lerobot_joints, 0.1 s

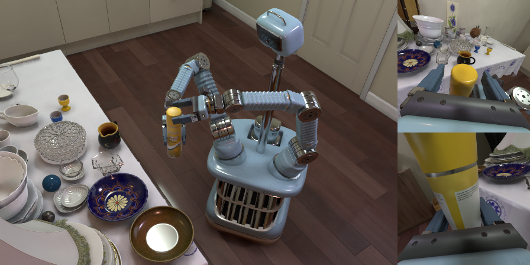R joints -27 -39 -34 130 34 22 102, 419 -314 816, 90 41 -18, 42 -91 0, 65. L joints -55 27 6 76 9 21 158, 400 -316 952, 34 -90 -26, -93 -36 0, 85. Torso joints 183. Camera 1410 99 1855, -70 -22 -68, -33 94 4
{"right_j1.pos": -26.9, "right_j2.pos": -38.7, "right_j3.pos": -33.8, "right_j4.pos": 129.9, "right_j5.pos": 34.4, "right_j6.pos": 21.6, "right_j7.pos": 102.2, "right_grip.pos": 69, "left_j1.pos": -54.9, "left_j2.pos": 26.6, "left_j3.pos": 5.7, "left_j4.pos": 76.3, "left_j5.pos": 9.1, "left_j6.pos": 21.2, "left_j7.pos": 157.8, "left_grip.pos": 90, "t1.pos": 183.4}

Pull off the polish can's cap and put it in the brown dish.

{"right_j1.pos": -26.8, "right_j2.pos": -38.7, "right_j3.pos": -33.6, "right_j4.pos": 129.8, "right_j5.pos": 34.4, "right_j6.pos": 21.7, "right_j7.pos": 102.4, "right_grip.pos": 58, "left_j1.pos": -55.5, "left_j2.pos": 28.0, "left_j3.pos": 5.1, "left_j4.pos": 74.9, "left_j5.pos": 9.2, "left_j6.pos": 21.0, "left_j7.pos": 157.8, "left_grip.pos": 90, "t1.pos": 183.3}
